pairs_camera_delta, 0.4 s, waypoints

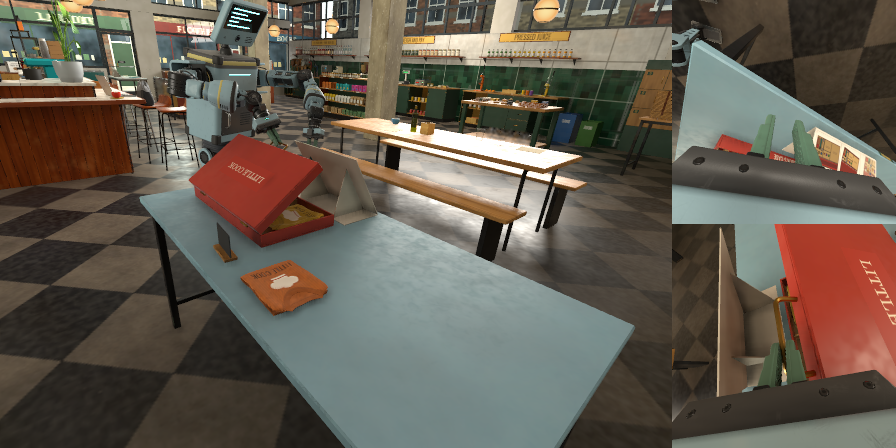R -250 -350 1506, 51 86 -5, -76 42 -50, 8. L -136 -404 1938, -13 99 8, 89 15 -42, 26. Base. Camera 588, 4 -91 -41

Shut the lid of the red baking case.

R: position x=+1 y=+0 z=+6 rotation rx=+0.6 ry=-0.7 rz=-0.2 grip=-3 | L: position x=-1 y=-1 z=+0 rotation rx=+0.0 ry=+0.0 rz=+0.0 | base forward=+0 left=+0 turn_left=+0.0
